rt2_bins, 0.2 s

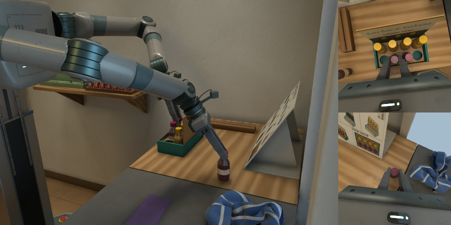R 812 64 105, 52 11 -85, 19 -98 0, 27. L 559 342 107, 34 -6 -94, -16 -99 0, 27. Base. Camera 941 -837 561, -32 89 -32, 94 33 -4

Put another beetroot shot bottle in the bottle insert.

0 116 129 142 128 128 128 207 128 128 128 128 128 128 175 128 128 128
